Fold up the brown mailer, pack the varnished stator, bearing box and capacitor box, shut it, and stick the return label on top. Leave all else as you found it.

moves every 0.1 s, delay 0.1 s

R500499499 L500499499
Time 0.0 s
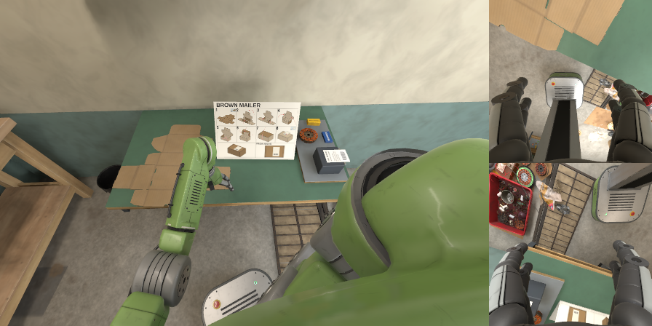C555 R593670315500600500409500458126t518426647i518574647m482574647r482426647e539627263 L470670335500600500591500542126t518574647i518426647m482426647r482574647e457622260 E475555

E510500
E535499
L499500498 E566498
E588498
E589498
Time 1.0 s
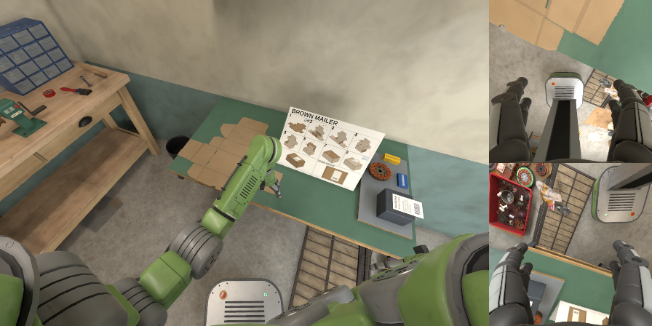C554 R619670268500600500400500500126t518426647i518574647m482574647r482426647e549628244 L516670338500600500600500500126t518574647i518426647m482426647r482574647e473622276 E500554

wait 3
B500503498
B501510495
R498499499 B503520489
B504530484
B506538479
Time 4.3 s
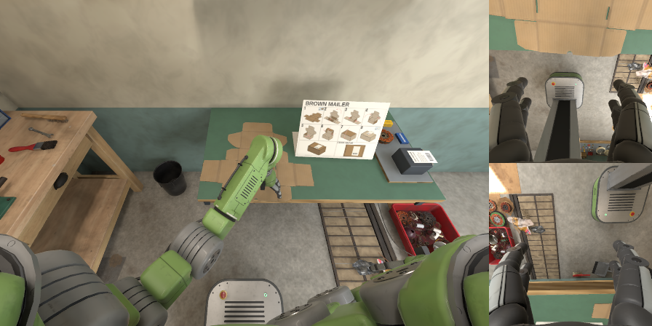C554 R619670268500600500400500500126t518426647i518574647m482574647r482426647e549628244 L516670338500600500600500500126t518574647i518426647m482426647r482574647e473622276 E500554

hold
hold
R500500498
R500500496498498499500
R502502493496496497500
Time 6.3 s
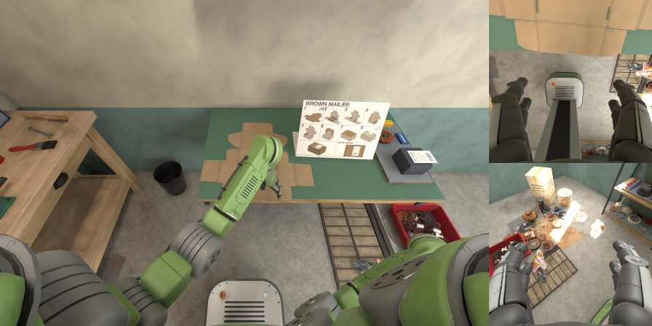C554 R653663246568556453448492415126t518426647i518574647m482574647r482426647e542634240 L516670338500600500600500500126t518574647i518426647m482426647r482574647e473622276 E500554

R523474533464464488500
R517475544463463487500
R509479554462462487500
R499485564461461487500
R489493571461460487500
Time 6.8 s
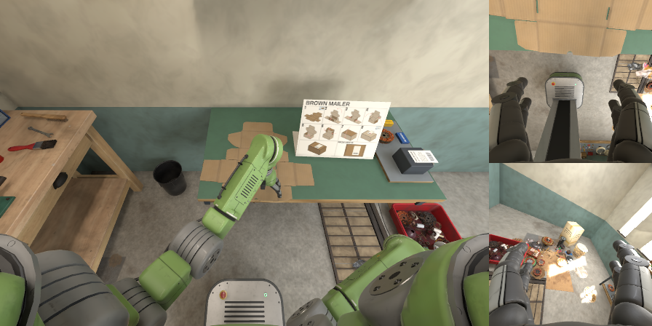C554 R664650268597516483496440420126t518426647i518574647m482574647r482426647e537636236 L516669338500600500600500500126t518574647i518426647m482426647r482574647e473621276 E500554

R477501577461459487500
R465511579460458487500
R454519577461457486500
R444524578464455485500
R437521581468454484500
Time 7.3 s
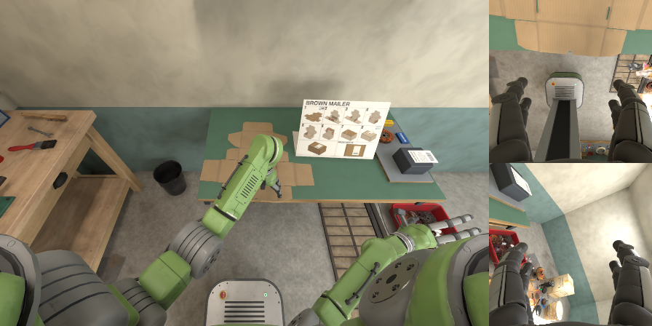C554 R651653304591504541514404476126t518426647i518574647m482574647r482426647e534636232 L516669338500600500600500500126t518574647i518426647m482426647r482574647e473621276 E500554

R431512586473453482500e511510502
R426501590478451481500e522506511
R422491589482451481500
R419491580483453482500
R418490568483455482500
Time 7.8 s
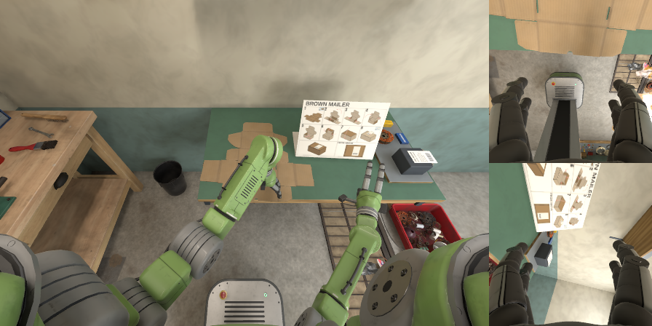C554 R611658354532515594476406523126t518426647i518574647m482574647r482426647e544641237 L516670338500600500600500500126t518574647i518426647m482426647r482574647e473621276 E500554

R419493553483458481500
R425496539483462481500
R431498528483466481500
R441499519484470481500
R449499512485473481500
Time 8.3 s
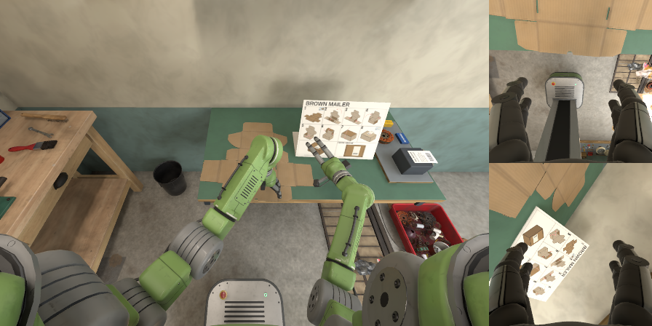C554 R572658376479542589433428518126t518426647i518574647m482574647r482426647e553639252 L516670338500600500600500500126t518574647i518426647m482426647r482574647e473621276 E500554

R457498507486477481500
R464496504487480482500
R471496501488483483500
R477495499490485484500
R482494498491488485500
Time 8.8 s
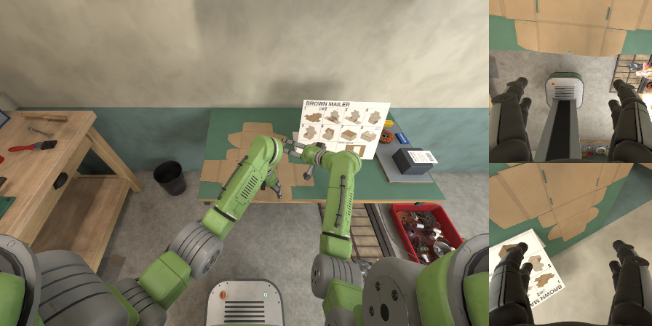C554 R553658378469568566410456503126t518426647i518574647m482574647r482426647e555634265 L516670338500600500600500500126t518574647i518426647m482426647r482574647e473621275 E500554

R486492499493490487500
R489493498494492489500
R492494498495494491500
R494495498496496493500
R496496498498497496500
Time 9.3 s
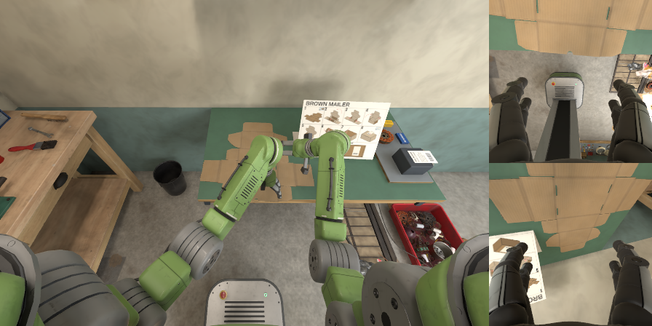C554 R548656377475581554403475493126t518426647i518574647m482574647r482426647e554630271 L516670338500600500600500500126t518574647i518426647m482426647r482574647e473621275 E500554

R498498498499498498500
R499499498
hold
R499499499
hold
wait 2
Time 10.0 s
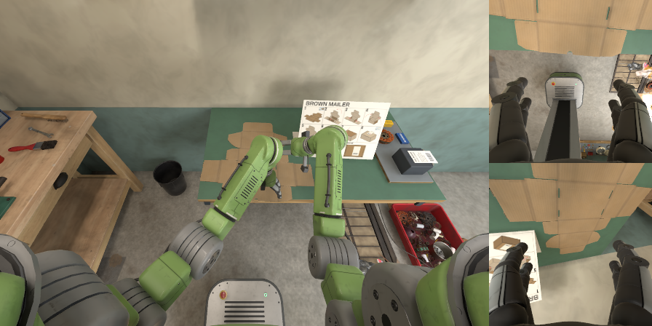C554 R547655377476582552403478491126t518426647i518574647m482574647r482426647e553630272 L516670338500600500600500500126t518574647i518426647m482426647r482574647e473621275 E500554

R499499498
hold
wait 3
R499499499 L497500501501500501500
L494500506503500502500
L489501513506500504500
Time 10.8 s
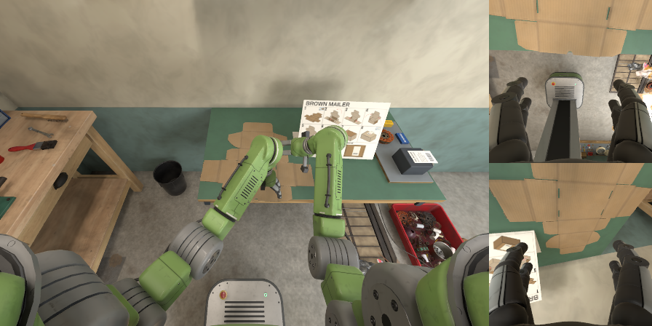C554 R547655377476582552403478491126t518426647i518574647m482574647r482426647e553630272 L516670338499600500600501500126t518574647i518426647m482426647r482574647e473621275 E500554

L483501520508500506500
L478501526511500508500
L473500532513500510500
L469497538516500512500
L465493543519501514500
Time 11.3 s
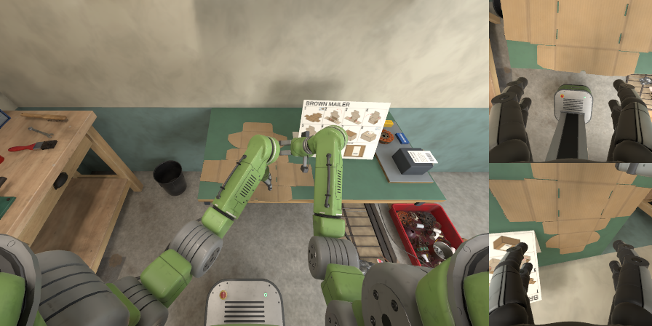C554 R547655377476582552403478491126t518426647i518574647m482574647r482426647e553630272 L505670352486597517599514501126t518574647i518426647m482426647r482574647e473622277 E500554

L461489547521502516500
L459483550522503518500
L458476552524505520500
L458469553525507522500e496502504
L462462552525508524500e496501504
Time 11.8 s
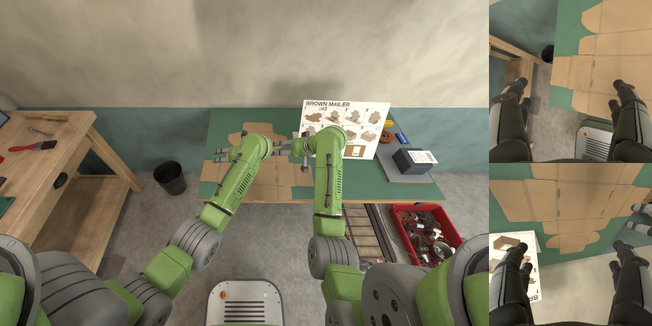C554 R547655377476582552403478491126t518426647i518574647m482574647r482426647e553630272 L484662379461576551591542506126t518574647i518426647m482426647r482574647e471624280 E500554

L467455551525510525500e496501505
L474452548525513527500e495504505
R499498499 L483448545524516529500
L494449541522518530500
L505451536520520531500
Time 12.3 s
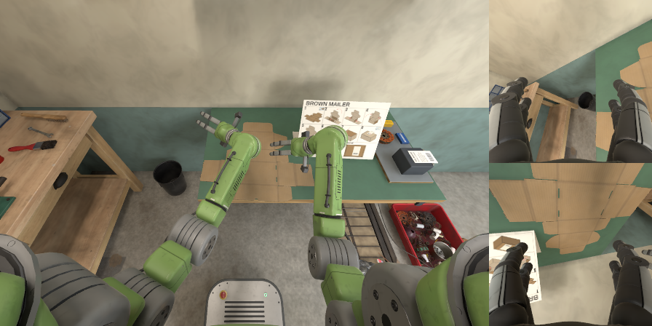C554 R547655377476582552403478491126t518426647i518574647m482574647r482426647e553630272 L471637405451527583565574514126t518574647i518426647m482426647r482574647e469625283 E500554

L516454533517522532500
L526460528514524532500
L535466524511526533500
L541476520508527535500
L543484517505526535500
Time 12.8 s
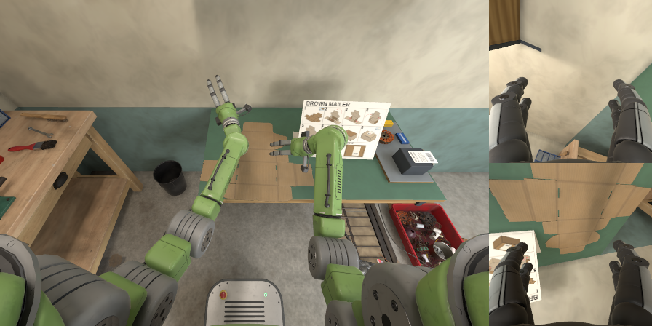C554 R547655377476582552403478491126t518426647i518574647m482574647r482426647e553630272 L483616421485486598522596517126t518574647i518426647m482426647r482574647e466625287 E500554

L544494513502525535500
L541503509499524536500
L536512505497523536500
Re500499502 L528519502495522535500e494492515
Re500498502 L519527499493520534500e494495515
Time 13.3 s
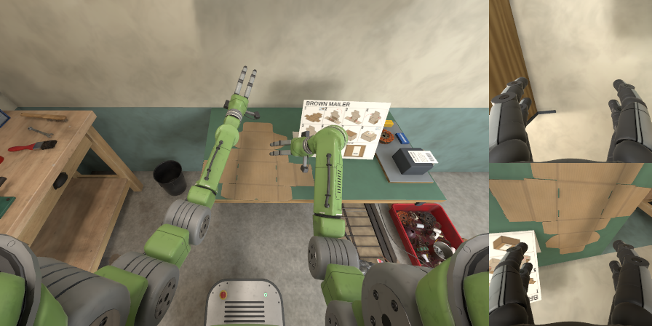C554 R547655377476582552403478491126t518426647i518574647m482574647r482426647e553629271 L505617427534492594469593519126t518574647i518426647m482426647r482574647e464622294 E500554

Re500498501 L509533498491517534500e494494515
L501536496490515533500e494490514
L493538494488514531500
L486536492488512528500
L479534491488510527500
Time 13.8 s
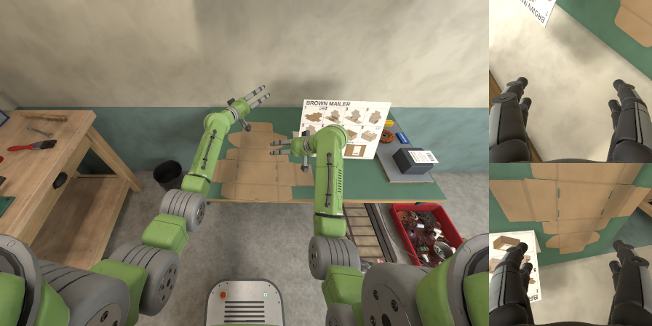C554 R547654377476582552403478491126t518426647i518574647m482574647r482426647e553628271 L508635425551532580428566520126t518574647i518426647m482426647r482574647e461617300 E500554

L475532490488508525500
L472527490489506523500
L472524490489505521500
L473520489490504518500
L475514491491503515500
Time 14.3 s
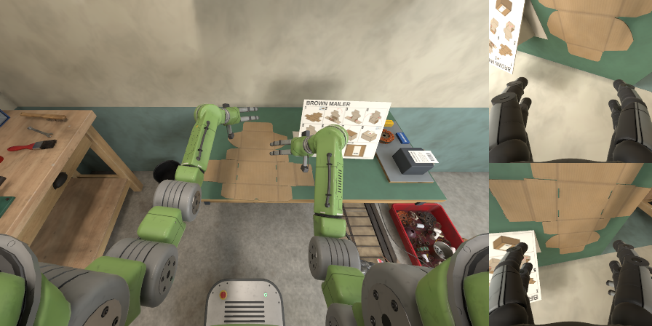C554 R547654377476582552403478491126t518426647i518574647m482574647r482426647e554628271 L496650421542563566410539520126t518574647i518426647m482426647r482574647e459613303 E500554

L478511491492502513500
L482508493494501510500
L487506494496501507500
L492502496498501504500
L496500498
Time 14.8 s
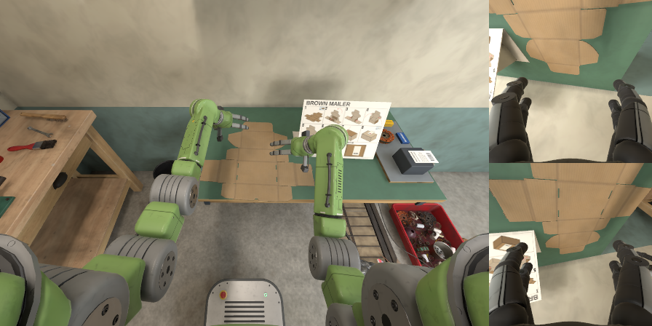C554 R547654377476582552403478491126t518426647i518574647m482574647r482426647e553628271 L485657417529577556405522520126t518574647i518426647m482426647r482574647e458610305 E500554

hold
hold
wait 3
L500498498
L500498497
hold
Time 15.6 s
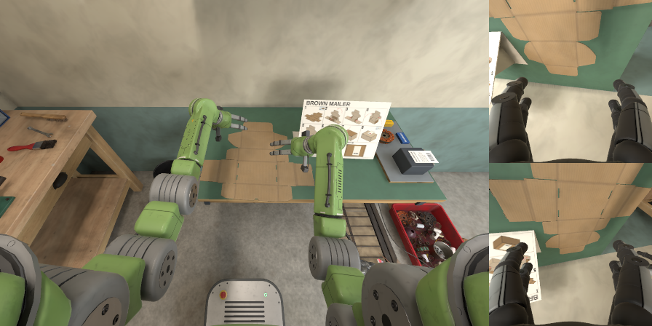C554 R547654377476582552403478491126t518426647i518574647m482574647r482426647e553628271 L484657417529578556404521520126t518574647i518426647m482426647r482574647e458610305 E500554

hold
hold
R500501499 L499500499
R500505499e500505501 L499504499e500503502
R500511498e500512501 L499511499e500510502
R499517498e500518501 L500518498e500517502
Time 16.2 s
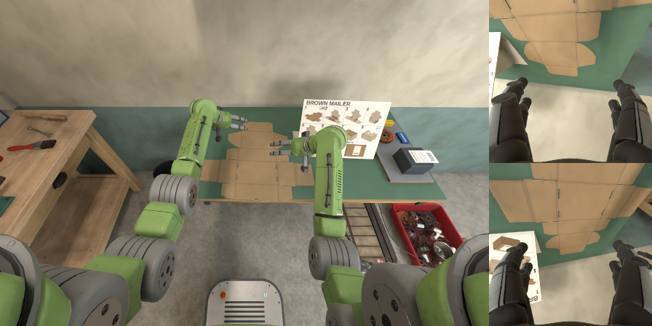C554 R547655377477582552403478491126t518426647i518574647m482574647r482426647e554629271 L484657417529578556404521520126t518574647i518426647m482426647r482574647e458610305 E500554

R499523499e500521501 L500523498e500520502
R500525500e500522501 L500525499e500521502
R500525499e500523501 L500525499e500522502
R500522499e500523501 L500522499e500522502
R499521498e500522501 L500520498e500522502
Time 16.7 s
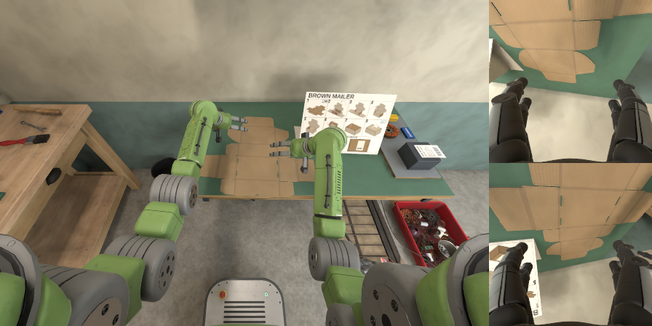C554 R547656377476582552403478491126t518426647i518574647m482574647r482426647e553629271 L484659417529578555404521520126t518574647i518426647m482426647r482574647e458610305 E500554

R500520499e500522502 L499520498e500521502
R500521499e500522502 L499521498e500521502
R500521499e500522502 L499522499e500521502
R499521499e500522501 L500521499e500521503
R499522499e500522501 L500521499e500521502
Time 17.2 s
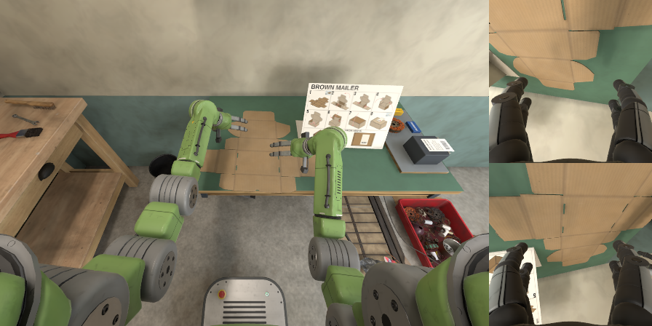C554 R547656377476582552403478491126t518426647i518574647m482574647r482426647e553629271 L484659417529578555404521520126t518574647i518426647m482426647r482574647e458610305 E500554

R500520499e500521501 L500520499e500521502
R500521498e500521501 L500521499e500521502
R500520499e500521502 L500519499e500520502
R500520499e500521502 L500519498e500520502
R500515499e500520503 L499516498e500519502
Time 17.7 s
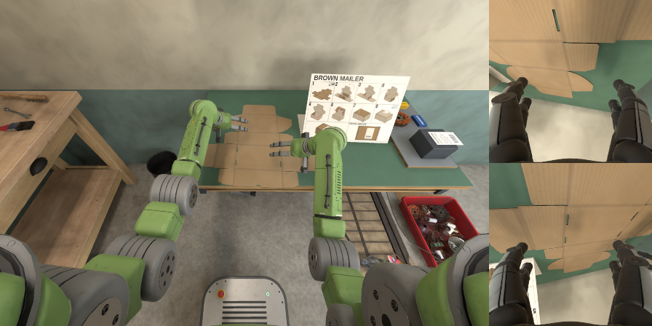C554 R547656377476582552403478491126t518426647i518574647m482574647r482426647e553629271 L484658417529578556404521520126t518574647i518426647m482426647r482574647e458610305 E500554

R500510499e500515503 L499510499e500514502
Le500506503
L500499499
hold
hold
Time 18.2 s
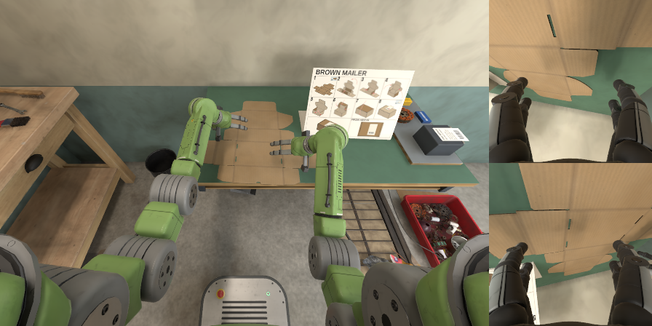C554 R547654377476582552403478491126t518426647i518574647m482574647r482426647e554629271 L484657417529578556404521520126t518574647i518426647m482426647r482574647e458610305 E500554

hold
R500502515t500504500i500496500m500496500r500504500
R500503532t500509500i500491500m500491500r500509500 L500501499
R500504542t500512500i500488500m500489500r500511500 L500502500499499500500
R499504542t500510500i500489500m500489500r500511500 L500503500
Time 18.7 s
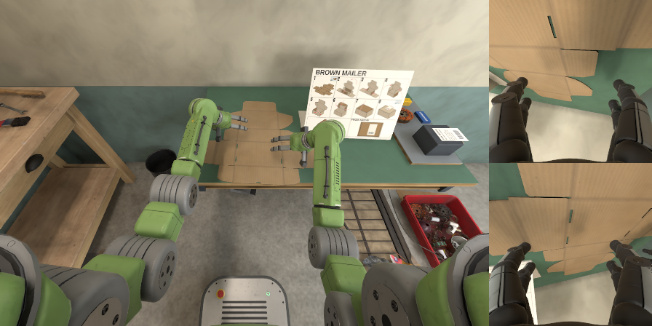C554 R547656387476582552403478491114t518435647i518565647m482565647r482435647e554626281 L484658417529578555404521520126t518574647i518426647m482426647r482574647e458610305 E500554

R500504541t500504501i500498501m500498501r500502501
R500503540501501499500t500507502i500485502m500485502r500515502
R500503540t500497499i500498499m500498499r500502499 L499499498
R499503537t500500499
R499502526t500499499i500501499m500501499r500499499
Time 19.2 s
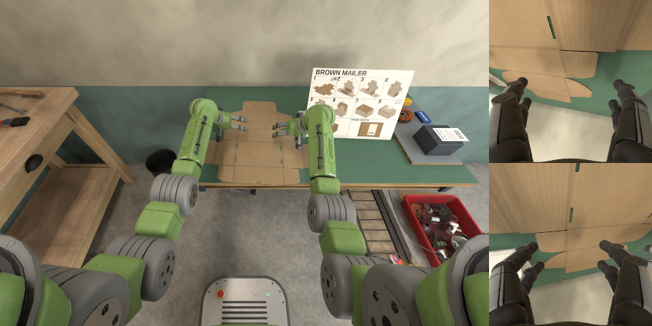C554 R547659408477582552403478492100t518440647i518556647m482556647r482444647e555617299 L484658417528578555404521519126t518574647i518426647m482426647r482574647e458610305 E500554

R500500512t500513500i500483500m500482500r500517500
R500499503t500502500i500502500m500501500r500499500
hold
Ri500510499
hold
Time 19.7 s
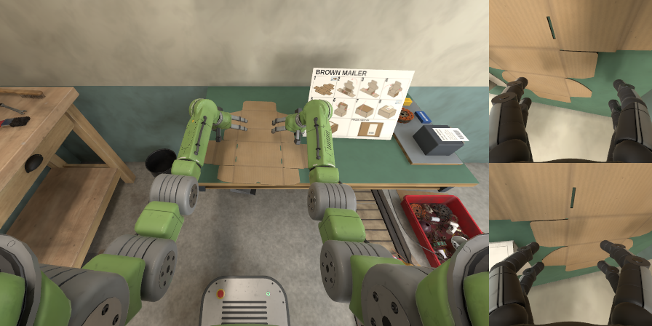C554 R547659411477582552403478492098t518443647i518557647m482556647r482444647e555615302 L484658417528578555404521519126t518574647i518426647m482426647r482574647e458610305 E500554

R500500499 L500500499
R504505500 L503505497
R507510500 L507510494
R509512500 L508513493
R508511499 L508511494
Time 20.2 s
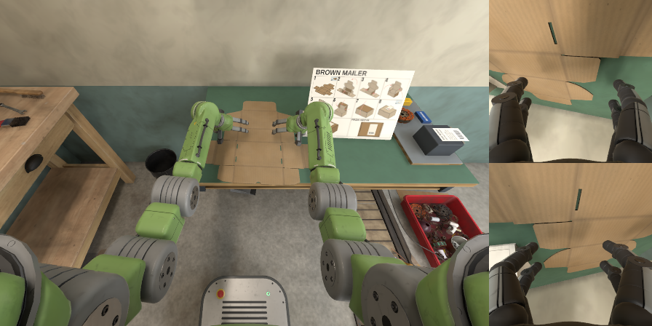C554 R550662412477582552403478492099t518443647i518558647m482557647r482443647e556616302 L486662415528579555404521519126t518574647i518426647m482426647r482574647e459612304 E500554

R506509499 L505509495
R504507499 L503507496
R503506499 L502506497
R502506499 L501506498
R501505498 L501505498500501500500
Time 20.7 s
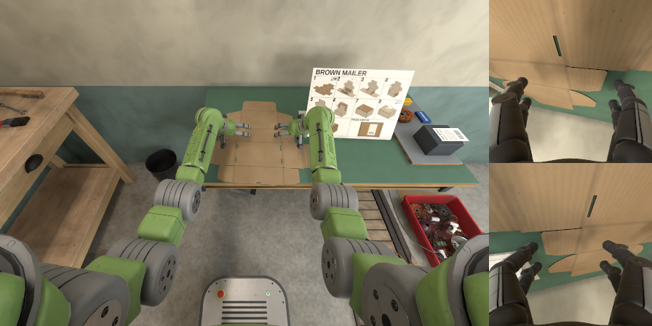C554 R552667412477582552403478492099t518443647i518558647m482557647r482443647e557616302 L488666414528579555404521519126t518574647i518426647m482426647r482574647e460614303 E500554

R501504497 L501504498
R501503497 L501503497
R501503497 L500504498
Rt501498499
R500503498
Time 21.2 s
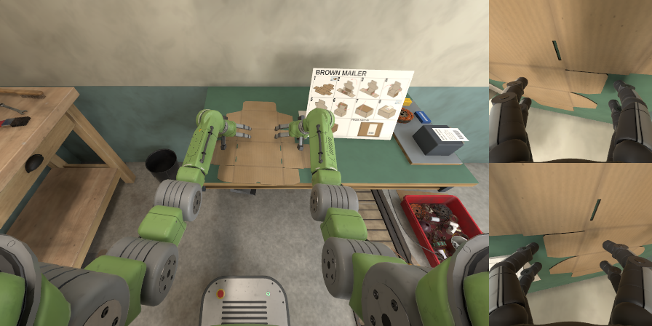C554 R553668412478582553403479491098t518444647i518558647m482557647r482443647e557617302 L489667414528578555404520520126t517575646i518426647m482426647r482574647e460614303 E500554

hold
Rt501497500 Lt502499500
L501503498
R498501496 L503501496t502499501
R496500494t501497500 L505500494
R494499491t501497500 L505499491t502497501
R493499488499500501500 L502499487498499499500
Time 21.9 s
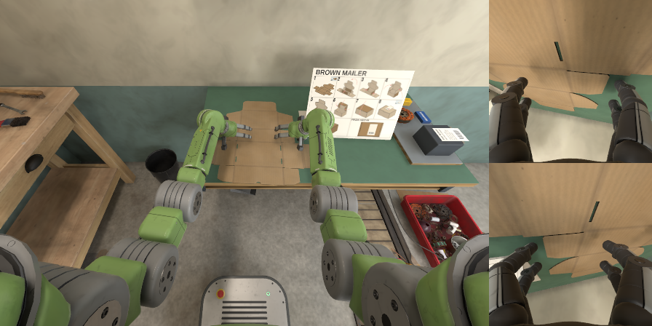C554 R552667410478582553403479492101t518441646i518558647m482557647r482443647e557618300 L490667413528579555404520520126t519575646i518426647m482426647r482574647e461615301 E500554

R491500485498500501500t501500500 L497500483497499499500
R489500482496499501500 L493500480496499499500
R487500479495499501500t501501500 L490500477494499499500
R486501476495499501500t501502500 L488500475493499500500
R486501475495499501500t500502500 L487500473492499500500t500501500
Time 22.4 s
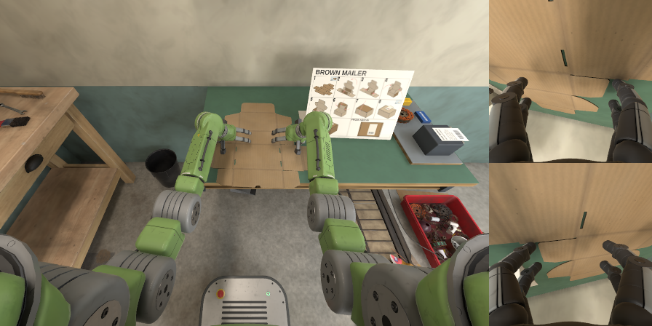C554 R547667402477584548403478492102t519440646i518558647m482557647r482443647e554621294 L487666404528582550404522517126t519572647i518426647m482426647r482574647e459618295 E500554

R486501474494498500500t500502500 L486500472492499500500
R486501475494498501500t500502500 L486500472492498500500
R486500475494499501500t500502500 L486501473492498500500t500501500
R487500475494499501500 L487501474492499500500t500502500
R487500476494499500500 L488500475493499499500
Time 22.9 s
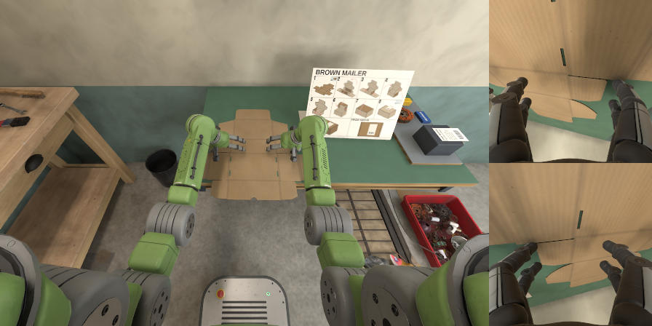C554 R540668389476588540403477492100t519442646i518558647m482557647r482443647e552623287 L481667390526588540403523512126t518573647i518426647m482426647r482574647e456619287 E500554

R489500480495499500500 L490500478494499500500t501501499
R491500484496499501500t500501501 L492499482495499500500
R496496491 L494495490
R499491496t500500501 L495490497498500499500
R502483501 L496482503
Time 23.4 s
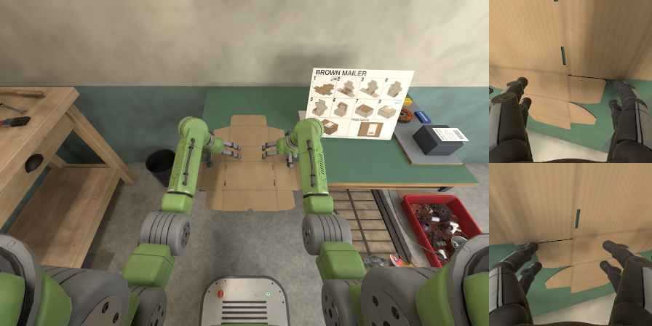C554 R536667382475591534403476492099t518443647i518558647m482557647r482443647e551624285 L476666381526591534403524509126t519574646i518426647m482426647r482574647e455619284 E500554

R505478505500501502500t500499500 L497478504499500500500t499500500
R511478511502508511500 L499484501500499502500
R517481519504515522500 L502492497500499504500
R527485532505521531500 L508498489499498506500
R536486545506525535500 L513498483499498506500
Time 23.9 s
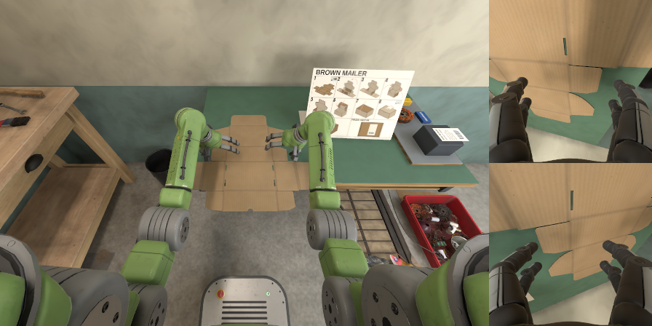C554 R541658388462583541410457504100t518442647i518558647m482558647r482443647e557621288 L476659382523592533403521508126t518574646i518426647m482426647r482574647e456616285 E500554

R540488551507526537500 L518501476500498507500
R538489548507526536500 L522503471500498507500
R529493535507524533500 L527504465499498506500
R517497521506521527500 L530504459499498506500
R506504509504514516500 L534506453499498506500
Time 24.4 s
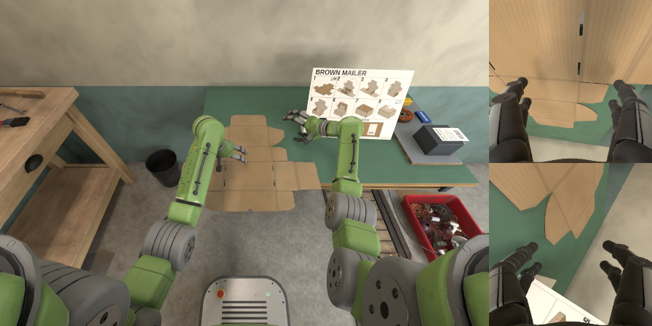C554 R557652411445548568458413527100t518442647i518558647m482558647r482442647e567620294 L486660368510594533401510504126t518574646i518426647m482426647r482574647e460619272 E500554

R500509503 L537508449499498506500
R496513500 L536509451499498505500
R495513500501500500500 L532509457499499504500
R496510499 L520506473499499503500
hold
